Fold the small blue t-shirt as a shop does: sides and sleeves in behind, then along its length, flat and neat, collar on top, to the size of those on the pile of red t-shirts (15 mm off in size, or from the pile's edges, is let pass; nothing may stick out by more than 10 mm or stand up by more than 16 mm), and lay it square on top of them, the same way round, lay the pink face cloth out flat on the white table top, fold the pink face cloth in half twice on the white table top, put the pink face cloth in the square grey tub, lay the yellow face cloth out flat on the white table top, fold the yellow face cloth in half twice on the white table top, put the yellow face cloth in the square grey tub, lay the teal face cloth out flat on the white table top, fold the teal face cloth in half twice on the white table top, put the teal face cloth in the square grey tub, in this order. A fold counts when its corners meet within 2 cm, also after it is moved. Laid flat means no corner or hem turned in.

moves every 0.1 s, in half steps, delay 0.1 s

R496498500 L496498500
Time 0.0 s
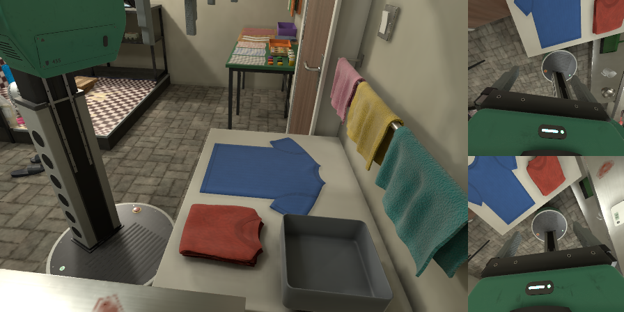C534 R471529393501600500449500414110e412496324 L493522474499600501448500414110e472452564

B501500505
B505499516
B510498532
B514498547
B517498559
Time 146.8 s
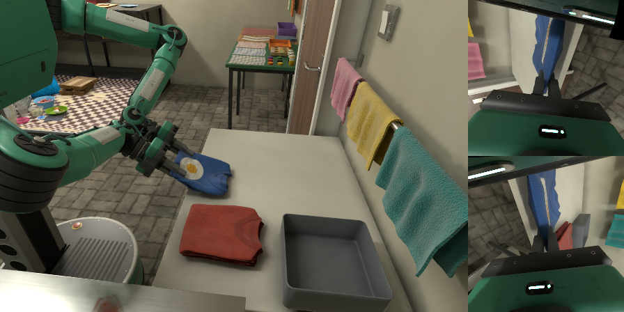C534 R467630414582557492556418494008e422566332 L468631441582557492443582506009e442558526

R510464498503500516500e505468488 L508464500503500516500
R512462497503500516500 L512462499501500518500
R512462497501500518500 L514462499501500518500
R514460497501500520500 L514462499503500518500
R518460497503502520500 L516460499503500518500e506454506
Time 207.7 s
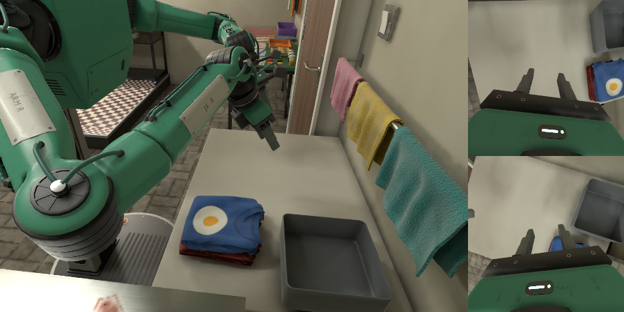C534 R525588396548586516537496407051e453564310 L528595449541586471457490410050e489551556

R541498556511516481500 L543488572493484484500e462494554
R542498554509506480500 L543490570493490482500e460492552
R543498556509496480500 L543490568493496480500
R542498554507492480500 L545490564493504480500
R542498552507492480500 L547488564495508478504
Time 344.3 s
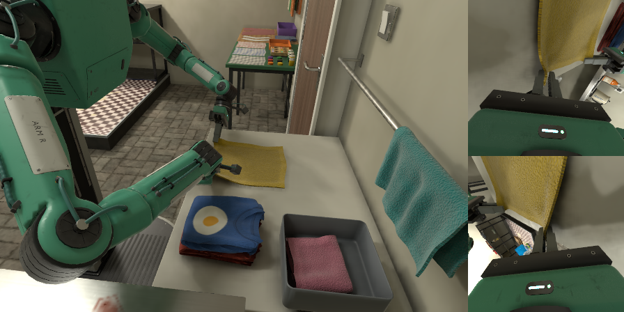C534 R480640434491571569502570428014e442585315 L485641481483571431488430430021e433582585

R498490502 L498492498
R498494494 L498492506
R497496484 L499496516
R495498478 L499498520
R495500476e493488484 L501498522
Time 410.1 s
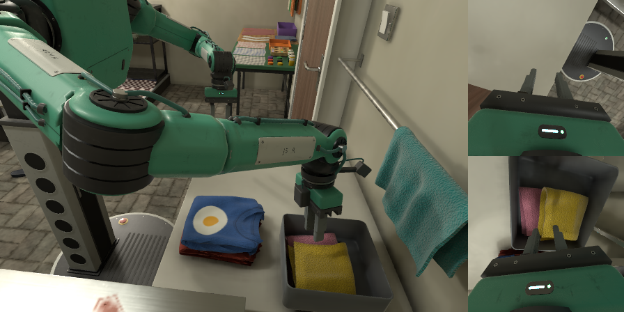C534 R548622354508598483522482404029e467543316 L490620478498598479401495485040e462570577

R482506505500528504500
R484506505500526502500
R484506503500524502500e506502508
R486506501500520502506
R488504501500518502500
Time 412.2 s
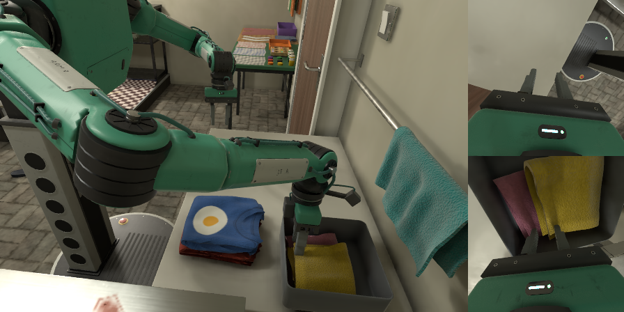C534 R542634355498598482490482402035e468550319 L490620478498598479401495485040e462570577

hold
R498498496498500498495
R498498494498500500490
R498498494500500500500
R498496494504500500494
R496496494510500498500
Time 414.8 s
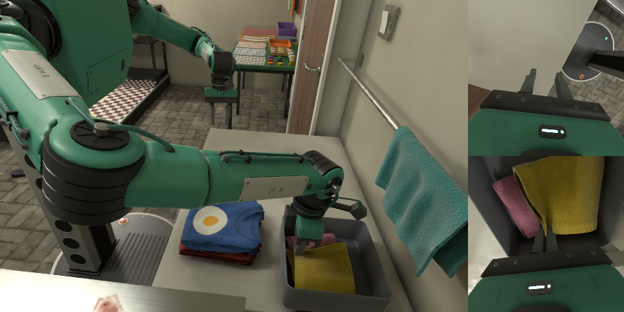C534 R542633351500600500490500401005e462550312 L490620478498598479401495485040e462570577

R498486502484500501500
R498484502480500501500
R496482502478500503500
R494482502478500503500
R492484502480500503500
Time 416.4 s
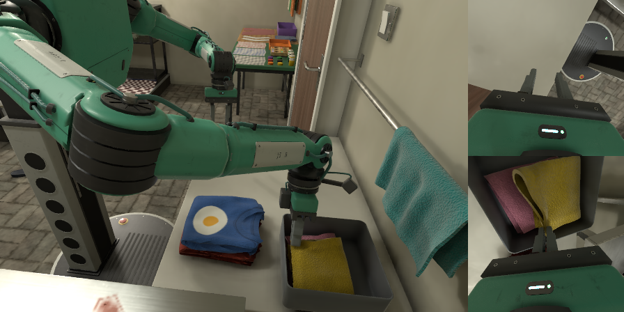C534 R539627352497596471490471405004e468544317 L490620478498598479401495485040e462570577

R496516496514500497500
R496518498514500497500
R496516498512500497500
R498512498510500500500
R498508498506500500500
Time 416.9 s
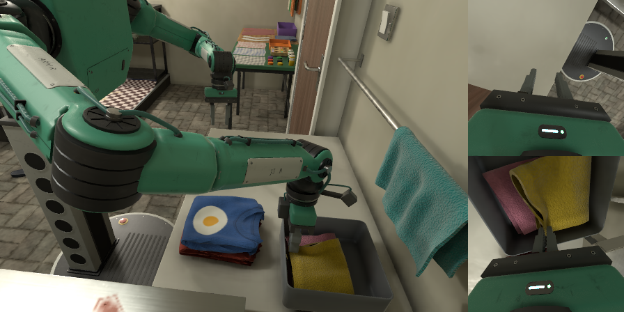C534 R538632351498599483490483402004e464547314 L490620478498598479401495485040e462570577

hold
hold
hold
R498498504504500500510
R498498508508500500520
R499500512512500497500
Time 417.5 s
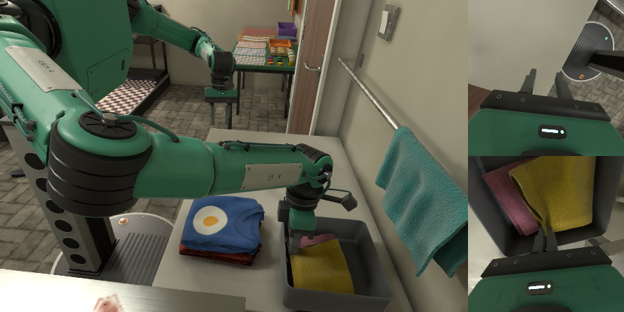C534 R538633351498599486490486401007e463548313 L490620478498598479401495485040e462570577

R501498512514500497510
R501498512516500499500
R499496512514500499500
R499494514
R499490516
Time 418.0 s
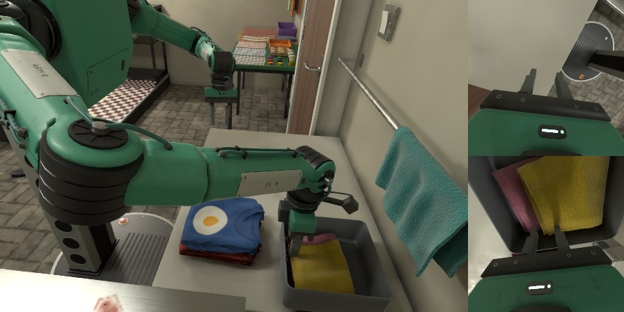C534 R539633354499600498490498401035e461550311 L490620478498598479401495485040e462570577

R501490520502500500500
R501490522
R505482516
R508470510
R510466504
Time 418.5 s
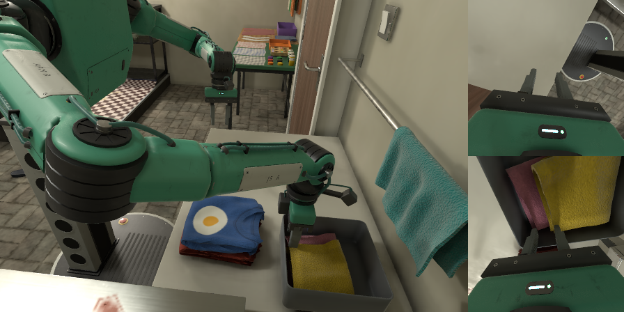C534 R540630359499600500490500401035e462549313 L490620478498598479401494485040e462570577

R510468502
R514470497e512484509
R516470497
R516472497
R516474497
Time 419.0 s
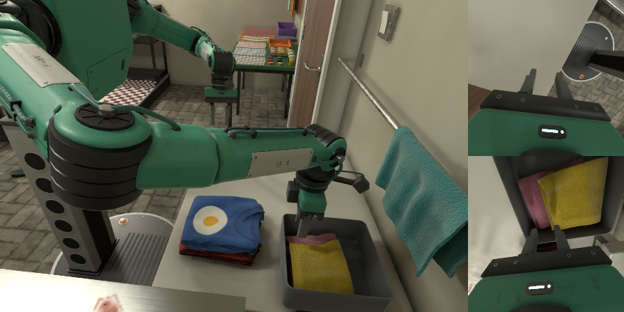C534 R543623359500600500490500401035e464545314 L490620478498598479401495485040e462570577

R518474495
R518476495500500500506
R518480495
R514484497
R508490498
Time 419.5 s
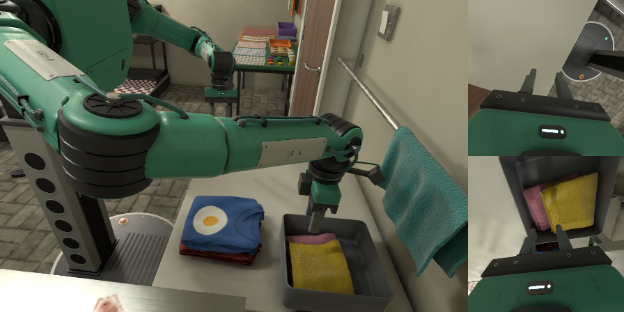C534 R548617358499600500490500401041e467543316 L490620478498598479401495485040e462570577

hold
hold
hold
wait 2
R500494494500498496500 L506496490496498498500
R502492490502498492500 L515492479494496496500
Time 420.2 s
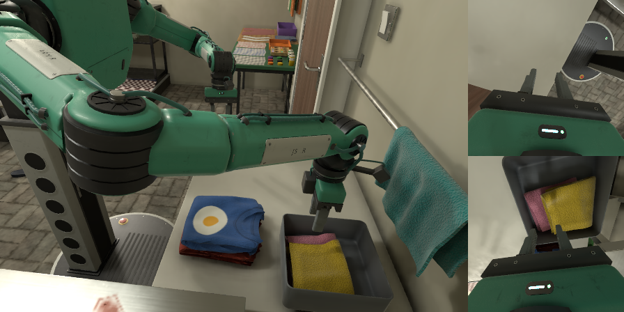C534 R550615357500600500490500401041e467543317 L490620478498598479401495485040e462570577

R501490486502496490500 L521490471492496494500
R501490484501494488500 L522488465490494494500
R503488482503494486500 L526486461488494495500
R503486482503494486500 L528486459488494493500
R503486480503494486500 L532486457486492491500
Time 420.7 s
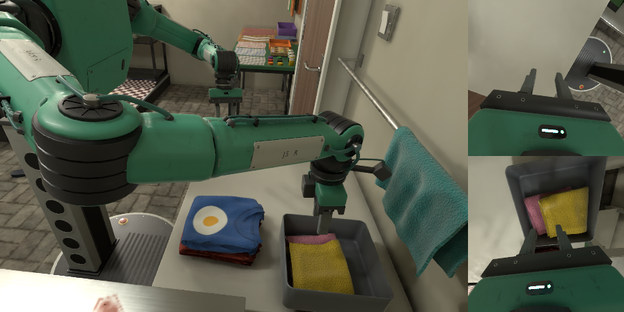C534 R551613353510599502494503400041e463542312 L496617469503595471402497481040e464572574

R503486478503492484500 L536484452486492491500
R503486476503492484500 L538484450486492491500
R505484476505492482500 L540484446484492491500
R505484474505492482500e475494477 L540482444482492491500
R505482472503492480500 L542480444481490489500
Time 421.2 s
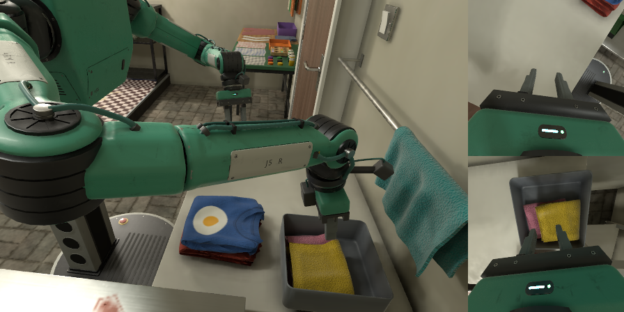C534 R552610348523597506501506400041e456542305 L505614457512591460403501474040e469576567

R505480474503492480500 L543480442481490489500
R505480472505490480500 L545482440481490489504
R505482470505490478500 L547480436479490489500
R507482470505490478504 L547480436479490489500
R507480472505490478500 L547478436479490489500e518518453
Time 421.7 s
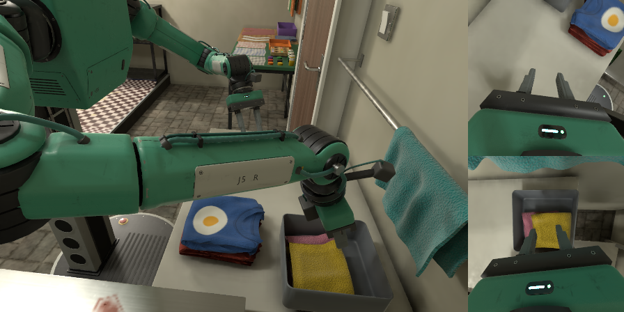C534 R554605339542590513512509401043e447541298 L519609440525580445407505464044e473582556

R505480472505490478500 L547480436479490487500
R505480470505490476500 L549480436479490487500
R507478470505490476500 L549480436479488489500
R507480470505490478500 L549478436479488489500
R507480470505490478500 L549478436479488487500
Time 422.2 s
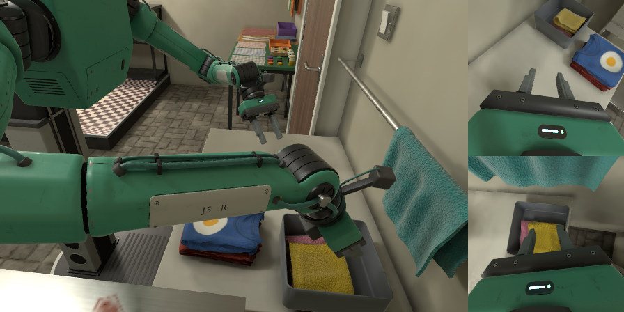C534 R556600331558579522523510403045e437543293 L532604422538566435411507454044e477588543

R507480472505490478500 L549478438479490487500
R507480472505490478500 L547480438479490489500
R505480474505490478500 L547480440479490489500
R505480474505492478500 L545480440481490489500
R505480474503492480500 L543480442481490489500
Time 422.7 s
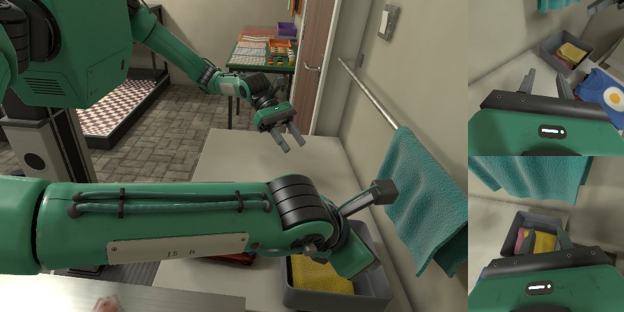C534 R558596323570565531534509406045e430545290 L545599405550549429416506445044e478594527

R505482474503490480500 L543480442481490489500
R505482474503492480500 L542482446481490489500
R505482476503492482500 L540482448483490489500
R505482480503492482500 L538482452484490491500
R505484482503492484500 L534484454484492491500
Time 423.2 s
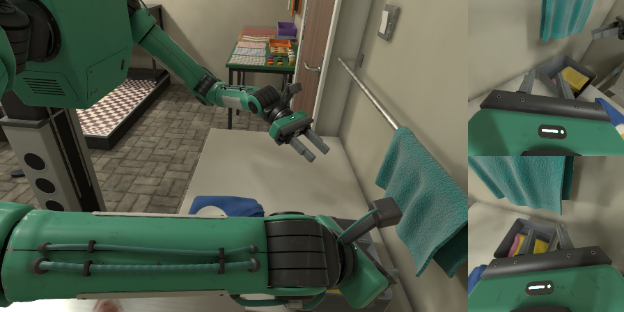C534 R560592316576552538541505409045e425550289 L556595391559534427421505438044e477598509

R503486482503492484500 L532484459486492493500
R503486484503494486500e502520506 L530484461488492493500
R501488486503494486500 L526486463488494493500
R503486486501496488506 L523488467490494492508
R502488490502496490500 L521488473490494494500
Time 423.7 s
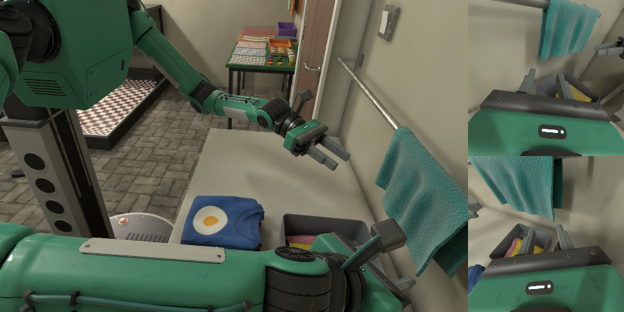C534 R562589310580539545548502412046e424555290 L565591378566519428426501433044e475600493

R502488492502496490500 L517490477492496496500
R500494496 L509494488
R498496498
hold
hold
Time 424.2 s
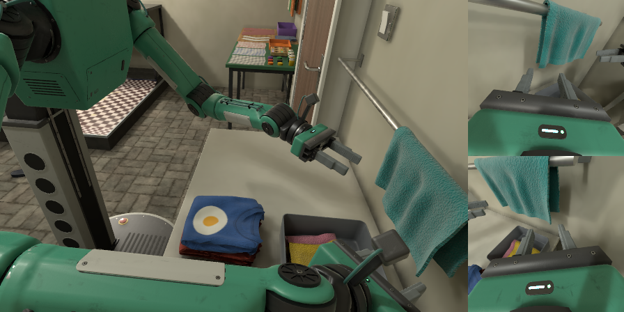C534 R562588308581534547550500413051e424559291 L569590373569515429428500431052e474599485

hold
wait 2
R498498504 L498496504
R498496506 L498496506
R498496506 L498496506
hold
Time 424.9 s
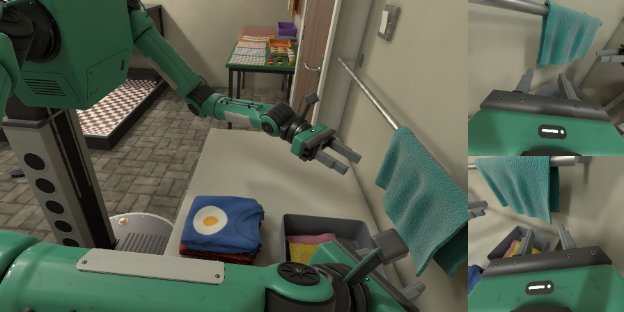C534 R562588309581534547550500413051e424559291 L569590374569515429428500431052e474599485

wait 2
R504500508 L504498498
R511502514 L508498492
R517506517 L513500485
R519508519 L515502483
R521508521 L517502483
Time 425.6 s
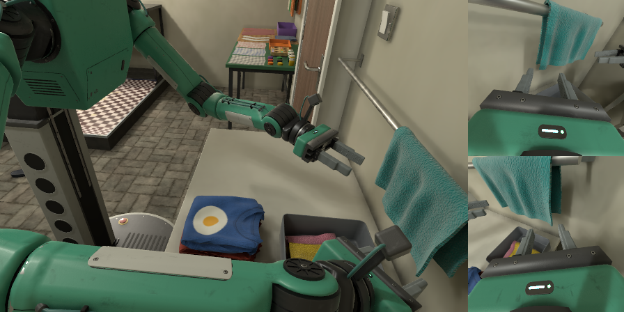C534 R564589311581535547550500413051e426560292 L571590372569515429428500431052e475597483

R521508521 L517502483
R517506517500500500500 L513502485
R513504513 L512500489
R506500510
L500496500
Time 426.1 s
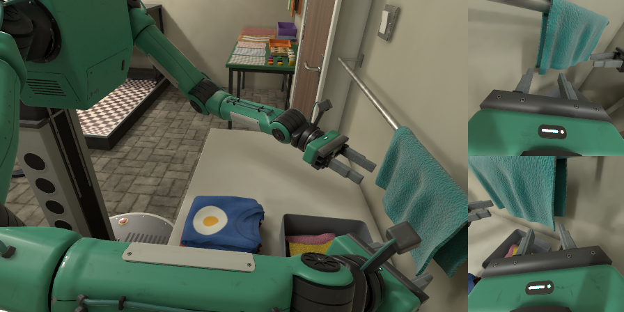C534 R570591315581535547550500413051e432562295 L576592367569515429428500431052e478593478

hold
hold
R502498504 L502498498
R506502508 L506500492
R513504511 L509500488
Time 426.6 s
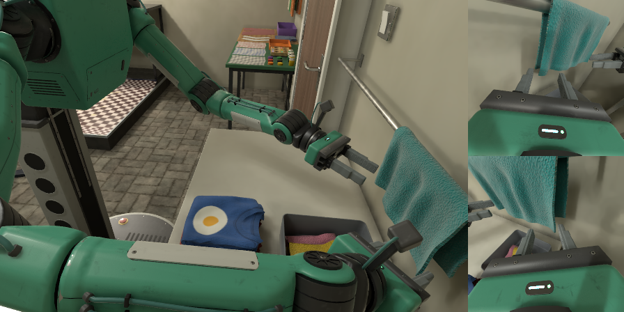C534 R571592315581534547550500413051e432562296 L576591366569514429428500431052e478592477

R515504511 L511502487
R517504511 L511500485
R515506511 L511500485
R513504511 L512498489
R508502508 L508500492
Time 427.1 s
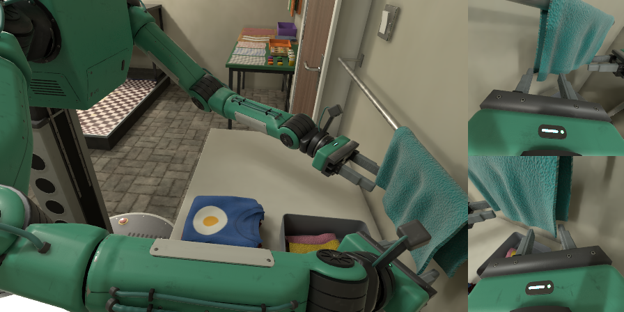C534 R575594318581534547550500413051e437564298 L580592362569515429428500431052e480587472

R504500506 L504496496
R500498504
hold
hold
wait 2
R498496502500500500490 L496498502498500498490
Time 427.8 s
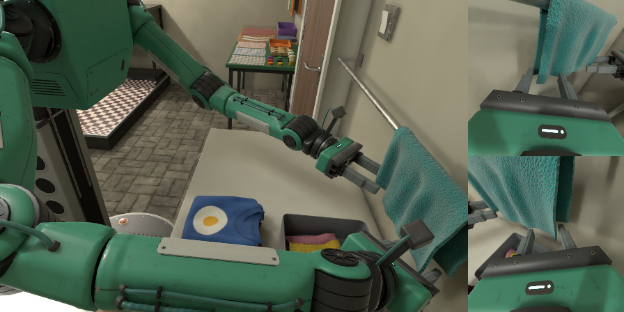C534 R576594318581534547550500413051e438565300 L581592361569515429428500431052e481585470

hold
L496498502500500500500
hold
R496498504500500500490 L498496504500500500490
hold
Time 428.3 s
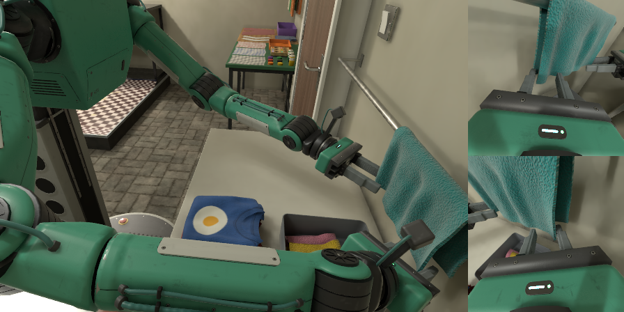C534 R576594318581534547550500413032e438564300 L581593361569514429428500431034e481585470

hold
R498496502 L496498502
R498496502500500500491 L496498502500500500490
hold
hold
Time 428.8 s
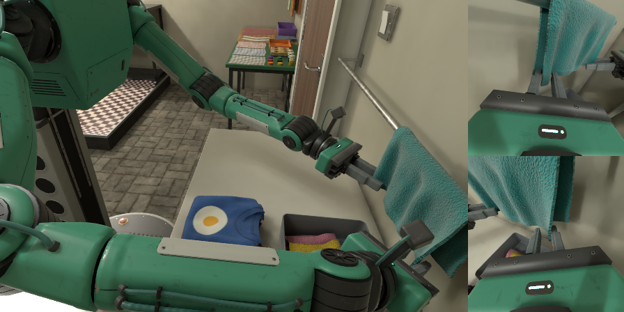C534 R576594318581535547550500413022e438565300 L581593361569514429428500431022e481585470

hold
R498496502500500500491 L498496502500500500490
hold
hold
L496498502
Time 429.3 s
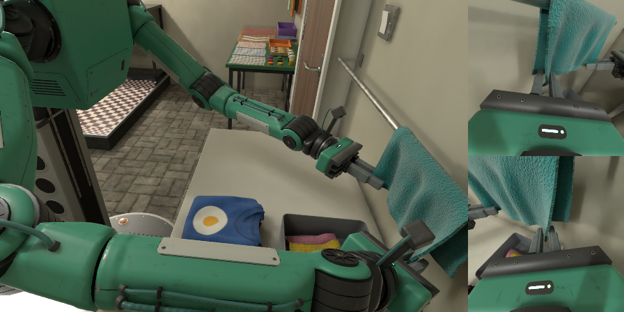C534 R576594318581535547550501413013e438564300 L581592361569514429428500431013e481585470

R498498502498500500494 L496498502500500500494
R498498502498500500488 L496498502500500500494
hold
hold
hold
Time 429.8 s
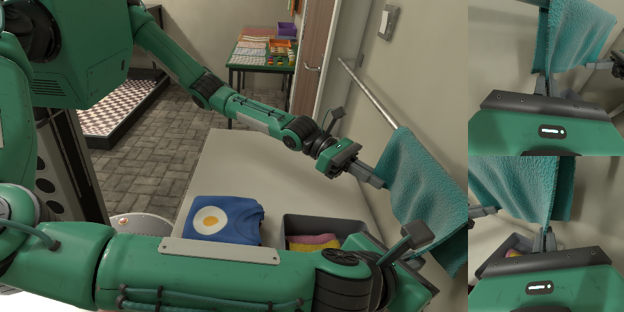C534 R576594318581535547550500413003e439564300 L581593361569514429428500431005e481585470

hold
hold
hold
hold
hold
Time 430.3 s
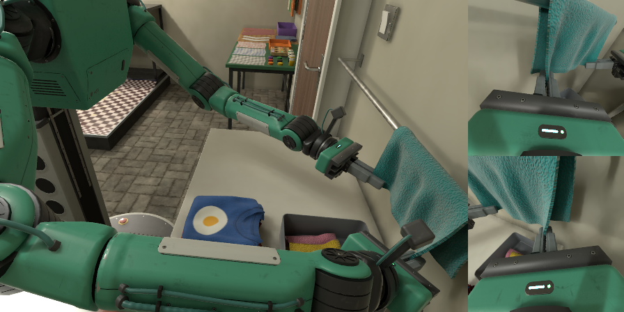C534 R576594318581535547550500413003e439564300 L581593361569514429428500431005e481585470

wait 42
R488494505500500502500e500490496 L486496505500500504500
R478492505502500506500 L476496505500500508500
R470488505502500510500 L468494505501500512500
R468488505501500512500 L466494506501500512500
R466488508501500514500 L464496508501500514500
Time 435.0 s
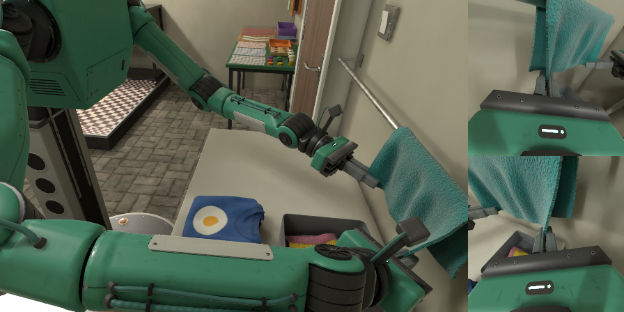C534 R573594319580538547550503413003e436561297 L578592361568518429428497431005e479587472

R466486508501500514500 L464496508501500516500
R464482508503498516500 L464492508501500518500e503504514
R462480510503498518500 L462490510503500520500
R462476510503498522500 L462482510503500522500
R462470512503498524500 L462476510501502524500
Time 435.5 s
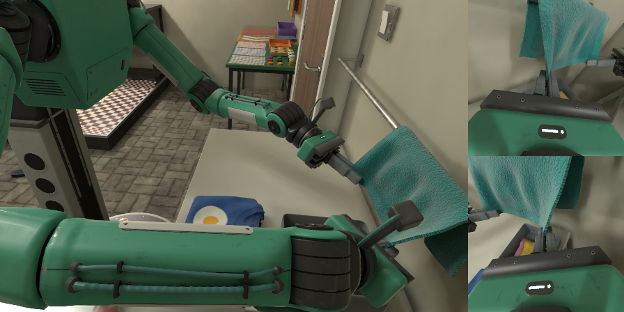C534 R564590320574548548549511414003e430553292 L569591363564529429430487430005e478591476

R463466514503498524500 L464468512501502524500
R461464514503498524500e494460490 L465464514501500526500
R459462514503498526500e498460492 L463460514501500528500
R459458514503500528500e502470496 L461458514503502528500
R459460516503498528500e502476498 L459456516503502526500
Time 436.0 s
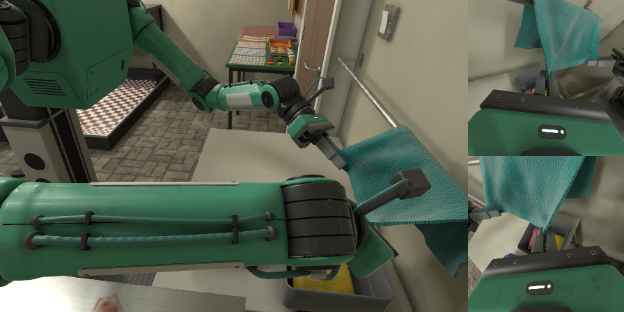C534 R554582323561561550547524415003e427543288 L559584366555545430434472430005e480590478

R459460518503498526500 L457458518501500526500
R457458520503498524500 L457460520501500526500
R455456522503498524500 L457458520501502526500
R455456522505498524500 L455458522503502526500
R455458526505498524500 L453458526503500526500
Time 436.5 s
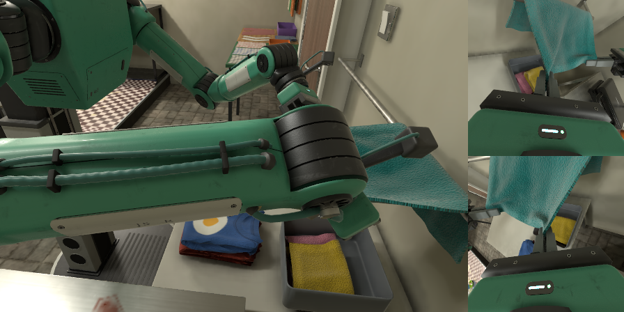C534 R543572327545572553540536416003e426536287 L549573370542558430442458430005e482587478

R455460528503498524500 L455458528501500526500
R457460530503498524500 L457460530501502526500
R457462532503498522500 L457462534501502524500
R458462536505498520500 L456464536501500522500
R454464540505500518500 L454464542501500520500
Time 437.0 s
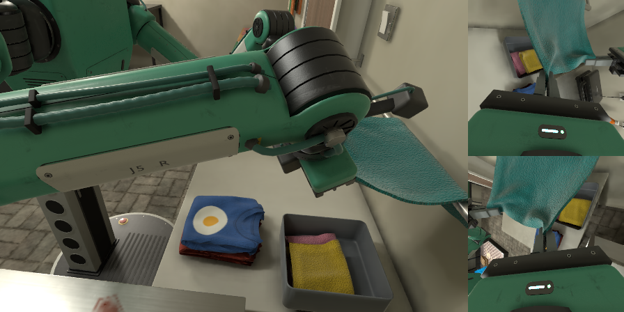C534 R532562334528578556533547418003e426532287 L537563377527567431452447430005e484584477

R454464546503500516500 L454464546501502518500
R460468550503498516500e508486502 L460468550501502516500
R470474551505498516500e518486505 L468474551501500516500
R482484551505498512500 L482484553501500514500
R494492550502498508500 L492494550500500510500
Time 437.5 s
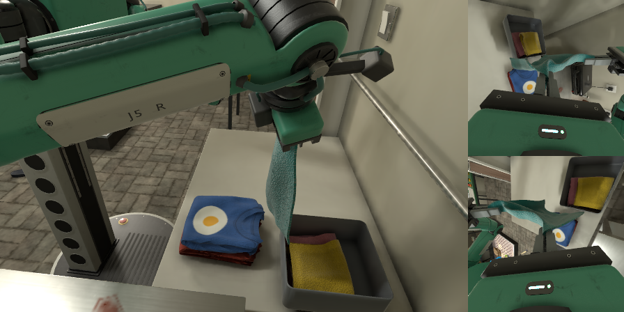C534 R522554345516580559526554420003e426529287 L527555389515571431461441430005e485584480

R500496552502500506500 L500498550500500506500
R502498552 L502498552500500504500
R502498552500500502500 L502498554e512498548
R502498554 L502498554500502502500e517494559
R504498554 L504498554500500502500e513494555
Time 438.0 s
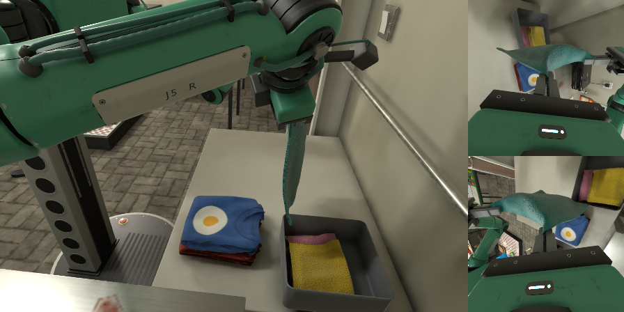C534 R522554358511579560523556421003e432529289 L527554402511572432464439429005e486586488

R504498552502500502500 L504498552500500502500e511494556
R502498550 L502500550500500502500e511492560
R502500550 L502500552e506496554
R502498550 L502498552500500502500e502500542
R502498548500500502500 L502498550e502494548
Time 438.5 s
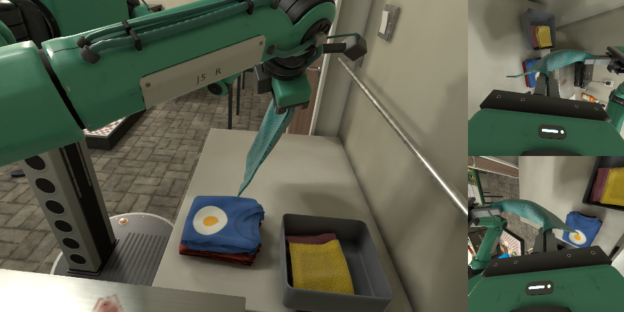C534 R524554371510579560523557421003e439529292 L528555416510572432465438429005e489585504

R502500546 L502500546500500502500e505488556
R502500544 L502500544e500492550
R502500542 L502500542
R500498538 L502500538
R499498532 L502500534500502502500
